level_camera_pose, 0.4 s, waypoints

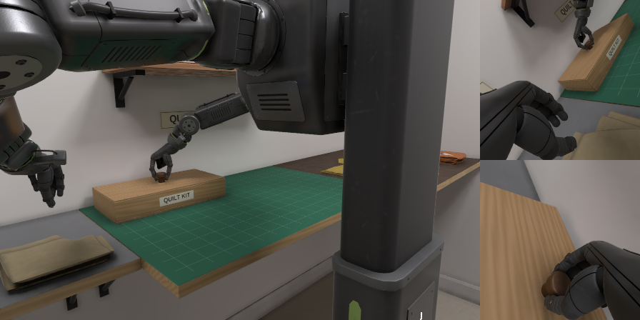R -264 252 1045, -1 100 -2, -99 -1 13, 17, tips 13 24 104, 20 54 106, 5 52 105, -9 36 47, -18 35 42. L -373 185 621, -6 96 29, 17 30 -94, 22, tips 13 -22 104, 18 -56 105, 3 -57 105, -10 -57 102, -24 -59 92. Base. Camera 336, 0 19 98, 100 2 0
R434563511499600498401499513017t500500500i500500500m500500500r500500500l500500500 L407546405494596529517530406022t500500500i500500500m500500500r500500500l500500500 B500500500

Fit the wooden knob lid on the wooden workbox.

R434564511498600499401498513002t501516495i498488496m500495498r501499500 L407546405494596529517530406023t500501500r500501500
